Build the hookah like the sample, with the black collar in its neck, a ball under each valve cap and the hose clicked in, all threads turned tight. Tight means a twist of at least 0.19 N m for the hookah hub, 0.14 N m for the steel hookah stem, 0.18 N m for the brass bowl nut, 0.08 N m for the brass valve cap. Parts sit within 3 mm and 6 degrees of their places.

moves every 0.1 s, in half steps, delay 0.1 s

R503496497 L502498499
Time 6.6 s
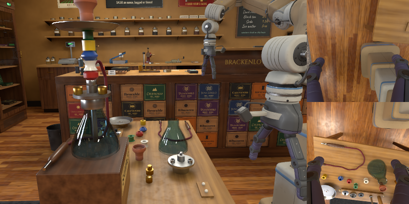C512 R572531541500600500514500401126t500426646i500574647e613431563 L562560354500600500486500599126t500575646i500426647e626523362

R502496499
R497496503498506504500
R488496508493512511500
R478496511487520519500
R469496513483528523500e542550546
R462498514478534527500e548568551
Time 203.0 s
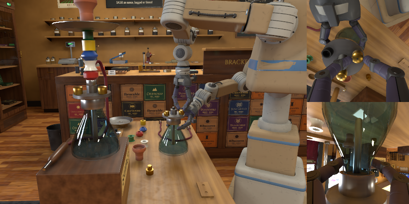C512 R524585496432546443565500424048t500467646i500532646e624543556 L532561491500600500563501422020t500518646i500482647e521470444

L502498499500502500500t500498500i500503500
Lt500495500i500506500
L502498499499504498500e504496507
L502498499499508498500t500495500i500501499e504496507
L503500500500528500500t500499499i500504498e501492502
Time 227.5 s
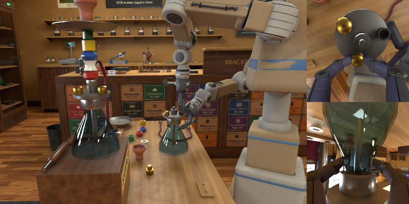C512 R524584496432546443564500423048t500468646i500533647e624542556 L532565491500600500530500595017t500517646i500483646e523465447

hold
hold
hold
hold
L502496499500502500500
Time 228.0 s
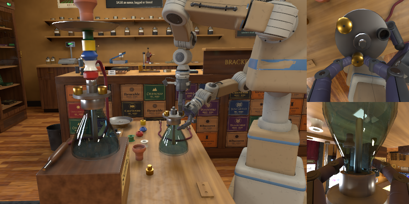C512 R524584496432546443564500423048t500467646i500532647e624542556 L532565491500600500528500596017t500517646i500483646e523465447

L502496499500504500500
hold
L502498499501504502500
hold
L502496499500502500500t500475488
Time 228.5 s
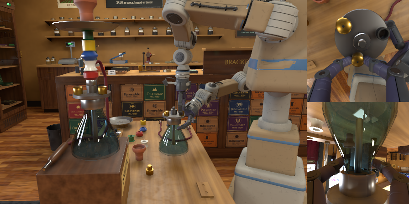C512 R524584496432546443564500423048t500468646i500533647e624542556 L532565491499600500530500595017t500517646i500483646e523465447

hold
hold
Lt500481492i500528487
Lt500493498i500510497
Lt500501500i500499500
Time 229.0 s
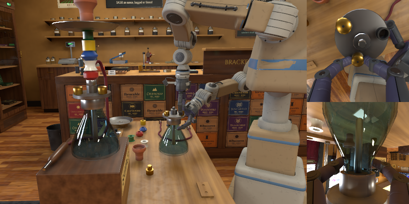C512 R524584496432546443564500423048t500468646i500533647e624543556 L532565491500600500530500595018t500518646i500483646e523465447

L503498500t500503500i500497500
Lt500504500i500496500
hold
Lt500502500
R503498500
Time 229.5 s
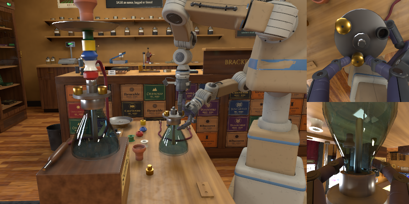C512 R524584496432546443564500423048t500467646i500532647e624542556 L532565491500600500531500595027t500522646i500478647e523465447

Lt500501500i500499500
L502496499500492500500
L502496499500488500500
L502498499500490500500
hold
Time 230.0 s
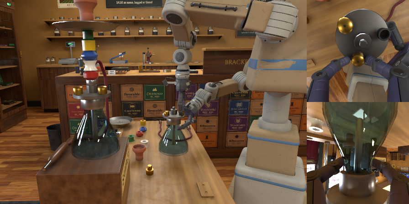C512 R524584496432546443564500423048t500467646i500532647e624542556 L532565491500600500525500597029t500523646i500477647e523465447

hold
hold
Rt500512497i500482496
Rt500500499i500499500
Rt500498500i500502500
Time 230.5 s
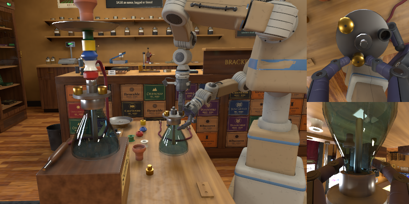C512 R524584496432546443564500423050t500466646i500533647e624542556 L532565491500600500525500597029t500523646i500477647e523465447

Rt500496500i500504500
Rt500492501i500509500
Rt500491501i500509500
Rt500495500i500506500
Ri500502500
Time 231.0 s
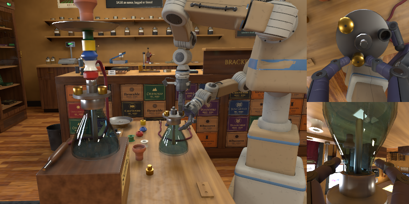C512 R524585496432546443564500423069t500457646i500543647e624542556 L532565491500600500525500597029t500523646i500477647e523465447

hold
R502494499i500499500
hold
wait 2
R521492516 L500472497500496500500
R544486533 L492448491500490500500
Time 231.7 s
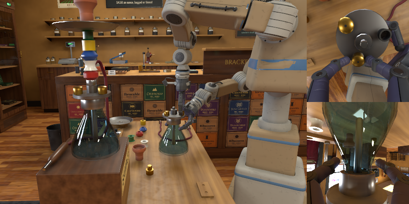C512 R526584497432546443564500423068t500457646i500542647e626543557 L531564490500600500524500597029t500523646i500477647e523464446

R569474547 L465442472500470500500
R584462547 L439456450500450500500
R588448538 L416474435502440499500
R583442524 L406492430500442500500
R564450514 L409504433498448501500
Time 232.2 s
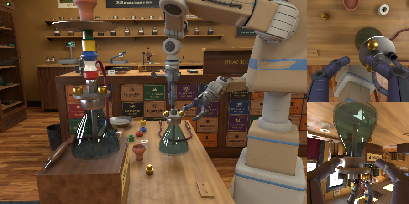C512 R545574508432546443564500423068t500457646i500542647e644545570 L515555478500600501484499599029t500523646i500477647e519460430

R546464508 L417508439498454501500
R525480505 L436508452498464501500
L456506467498476501500
R503496500 L479502484498488501500
hold
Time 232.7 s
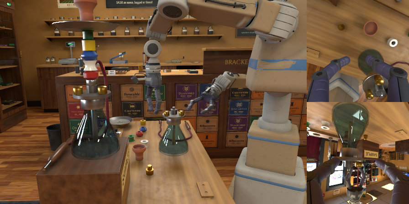C512 R551569509432546443564500423068t500457646i500542647e649544574 L500557467501600500457500590029t500523646i500477647e518463422

hold
L503496500501500502500
hold
hold
hold
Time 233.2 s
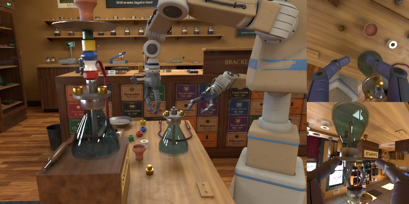C512 R551569509432546443564500423068t500457646i500542647e649544574 L500557467500600500457500590029t500523646i500477647e518463422

hold
hold
L504496502
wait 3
B502500495
B509499482
L503498500 B517498463
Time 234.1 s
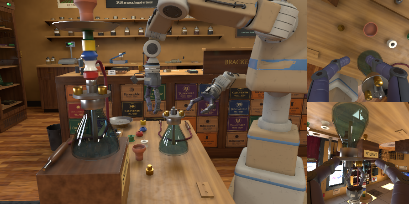C512 R551569510431546444563500423068t500457646i500542647e650544574 L499557469500600500458500591029t500523646i500477647e515463425

L500500503 B524496448
R500498503 B529495439
B529495439
B525496445
B518497460
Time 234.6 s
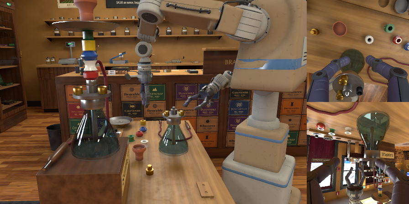C512 R549569533422546458547500412068t500457646i500542647e659544577 L490557503500600500476500597029t500523646i500477647e497463458

B509499480
hold
hold
hold
hold
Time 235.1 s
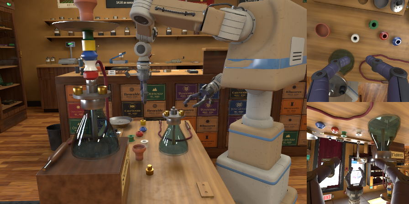C512 R550569539420546462543500410068t500457646i500542647e661544577 L490557512500600500481500598029t500523646i500477647e495463463

hold
hold
hold
R502500499 L502500499
R502512499e497510508 L502512499e496530501
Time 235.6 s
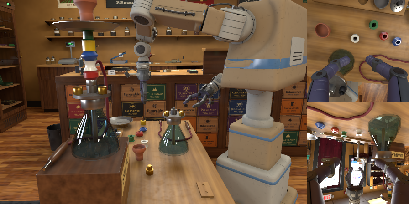C512 R549569539420546462543500410068t500457646i500542647e660544577 L489557512500600500481500598029t500523646i500477647e495463464

R502530499e496526511 L503530500e493560498
R503546500e498538510 L503544497e490578498
R503552500e498542507 L502552499e492580499
R503550500e498542507 L502550499e493574501
R502542499e497542505 L504542499e496568501
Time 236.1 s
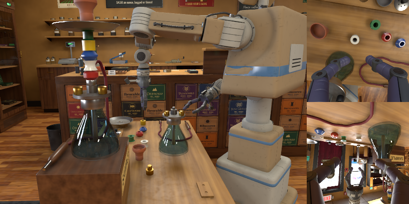C512 R549580539420546462543500410068t500457646i500542647e660553579 L489568512500600500481500598029t500523646i500477647e493481462

R503536500e497540508 L504534499e496566501
R503522500e495536512 L502522499e496558501
Re493518511 Le498534501
hold
R502496499
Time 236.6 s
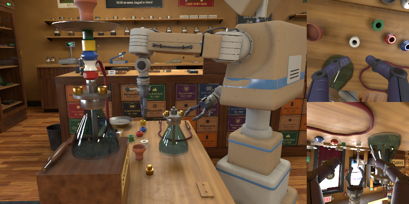C512 R549586539420546462543500410068t500457646i500542647e660560581 L489574512500600500481500598029t500523646i500477647e492492461

hold
hold
L491494492500482500500t500499500i500501500e497492497
L477488485502460499500e497478487
L462482477504440499500e499464477
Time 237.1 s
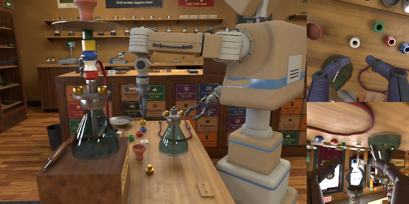C512 R549586539420546462543500410068t500457646i500542647e660560581 L487573511500600501469499595028t500522646i500478647e491490460

L454480471504426499500e502456477
L447478466502418499500e502462477
L445474466502416499500e503468482
L445474466502414499500e501484486
L443474467500414497500e500494487
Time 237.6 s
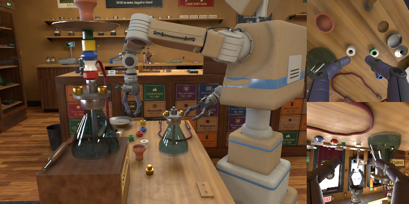C512 R549586539420546462543500410068t500457646i500542647e660560581 L473568503500600503414499550027t500522646i500478647e492481453

L445476466499416498500e500498497
L445476466497416500500e503492503
L447476466497416500500e503492510
L447476466497416500500e504492517
L450476466497418500500e504498523
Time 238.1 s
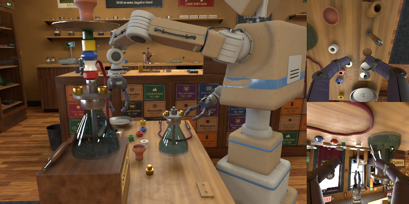C512 R549586539420546462543500410068t500457646i500542647e660560581 L458563494500600502403501477027t500522646i500478647e492479453

L456478469497426500500e505500530
L468484478496442501500
L477486485497458503500
L491492492498478501500
L499494496
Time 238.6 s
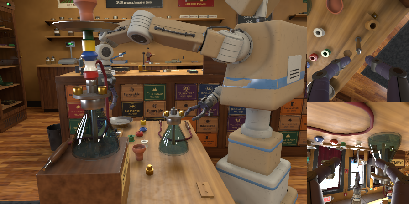C512 R549586539420546462543500410068t500457646i500542647e660560581 L449559489500600500423500436027t500522646i500478647e493480458

hold
hold
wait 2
L506498500
L507498499
hold
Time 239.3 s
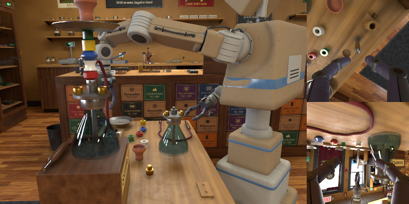C512 R549586539420546462543500410068t500457646i500542647e660560581 L449559489500600500424500435027t500522646i500478647e493480458

hold
hold
L504520499
L504544499
L504562499
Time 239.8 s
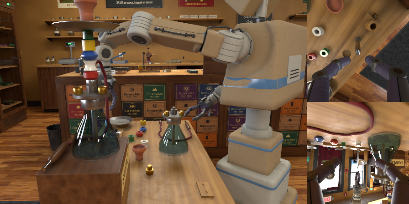C512 R549586539420546462543500410068t500457646i500542647e660560581 L449564489500600500424500435027t500522646i500478647e492482457

L503566500500498500500
L504562499
L504558499
L504544499
L503530500
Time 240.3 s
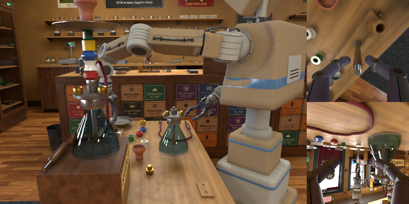C512 R549586539420546462543500410068t500457646i500542647e660560581 L449580489500600500424500434027t500522646i500478647e491492458

L504514499
hold
hold
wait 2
Lt500495500i500505500
L503496500
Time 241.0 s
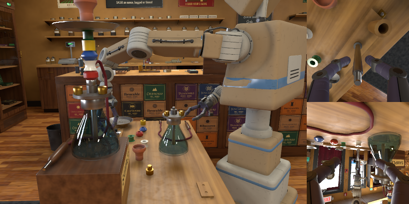C512 R549586539420546462543500410068t500457646i500542647e660560581 L449582489500600500424500435027t500522646i500478647e491493458

Lt500495500i500505500
Lt500495500i500505500
Lt500495500i500505500
Lt500495500i500505500
Lt500499499i500502499
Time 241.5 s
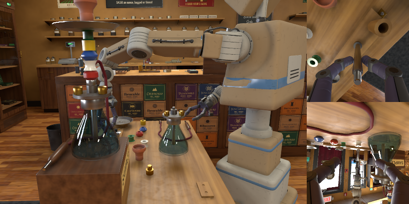C512 R549586539420546462543500410068t500457646i500542647e660560581 L449582489500600500424500435013t500514647i500485647e491493458

Lt500486493i500521490
Lt500473484i500539475
Lt500465477i500547463
hold
hold
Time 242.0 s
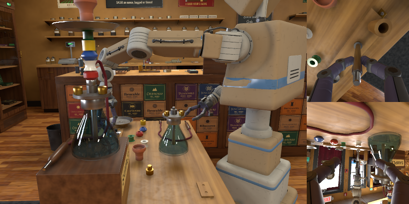C512 R549586539420546462543500410068t500457646i500542647e660560581 L449582489500600500424500435008t500512645i500487646e491493458

hold
Lt500468479i500547464
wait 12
L504494499
hold
hold
hold
R521498519 L506468500
R541498539 L512442505500496500500
R559498557 L539424527501482502500
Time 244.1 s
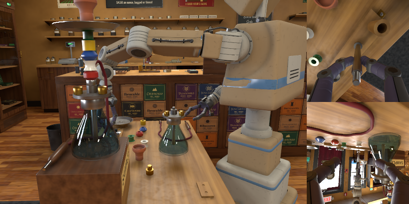C512 R553586543420546462543500410068t500457646i500542647e664558583 L450577489500600500425500434008t500512645i500487646e491490457

R566498565 L571422550500466500500e506448492
R556498557 L591430564500460500500e512442508
R542498540 L603442572499462498500e518444524
R522496523 L611450578499462498500e524446540
L614458582499464498500e527456553
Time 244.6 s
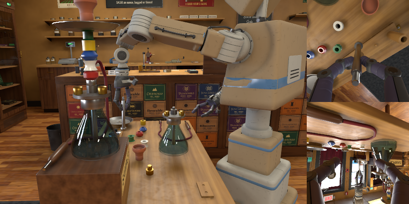C512 R565586555420546462543500410068t500457646i500542647e677552589 L472561506499600500449499414008t500512645i500487646e494476459

L613464580500466497500e531462561
R502498499 L616466580500466497500e534470565
L612470576502468499500e540472568
L604474569502470499500e540480566
L584478555502476499500e537484555
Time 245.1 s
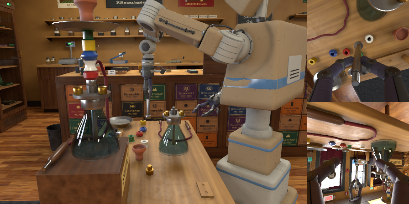C512 R565586555420546462543500410068t500457646i500542647e677551590 L500553526499600500476499403008t500512645i500487646e503467474

L556484539502484499500e528490539
L530490519502492499500e517494523
L511496504
hold
hold
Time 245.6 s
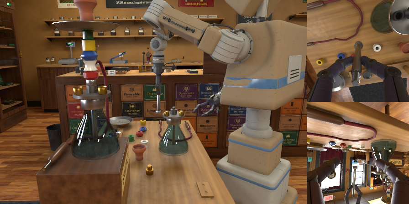C512 R565586555420546462543500410068t500457646i500542647e677551589 L508551532500600500484500401008t500512645i500487646e507465479

hold
hold
R500498497 L499498496
L496498495
R499498498 Lt500468480i500547463
R499498498 L500498497
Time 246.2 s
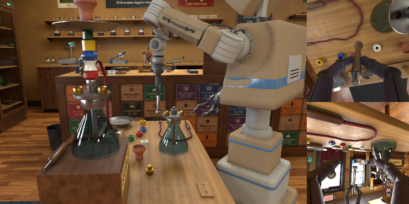C512 R565586555420546462543500410068t500457646i500542647e677552589 L507552531500600500484500401008t500512645i500487646e507466479

hold
hold
B500500501
B502499508
B504497519
B506494532
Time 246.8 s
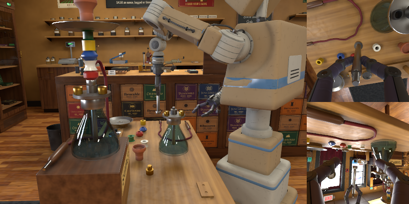C512 R564586555420546461544500410068t500457646i500542647e674552592 L507552530500600500485500401008t500512645i500487646e507466477

B508492542
B510491553
B512490561
B513489570
B514488576
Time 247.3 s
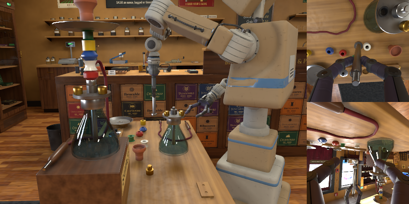C512 R554587552427546449557500418068t500457646i500542647e658552604 L501552519500600500500500400008t500512645i500487646e509466467

B515487579
B517486583
B517487583
R502498499 B516487581
B515487578
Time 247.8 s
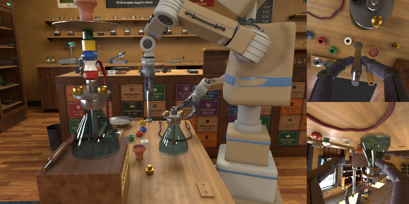C512 R535587541447546429580500440068t500457646i500542647e614552624 L495552493500600500532500405008t500512645i500487646e520466444

B514488574
B513490566
B511491558
B509491550
B507493539
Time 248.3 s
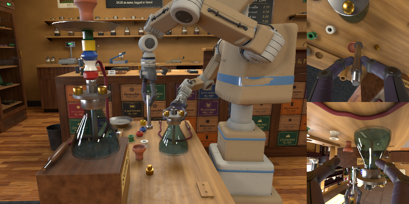C512 R524587528465546418592500461068t500457646i500542647e582552628 L496552472500600500553500415008t500512645i500487646e532466431

B505495528
B503497516
hold
hold
hold
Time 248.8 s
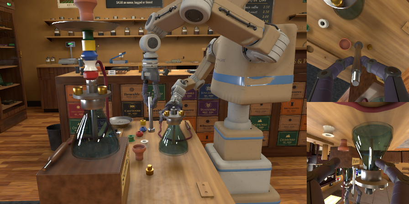C512 R521587524471546416595500468068t500457646i500542647e575552628 L498552466500600500559500419008t500512645i500487646e535466429

hold
R512482477500488500500 L515480511500496500500
R522466455503478500500 L528462526500492500500e512472514
R525462450503474500500 L543442542498488501500e521454524
R523468456503478500500 L554430554498484501500e527444535
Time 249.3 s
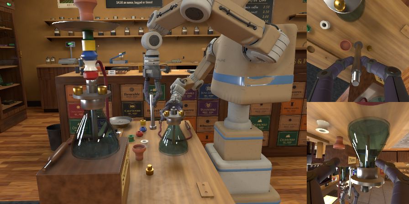C512 R524583518479547414597500477068t500457646i500542647e568551624 L501547470500600500562500422008t500512645i500487646e537460431

R515480474500486500500 L563428565499482498500e529444541
R508490491 L567432569499480498500e529452543
L564444572502482499500i500547462e530458545
L557456567502484499500e525468542
L543476550502488499500e510486531
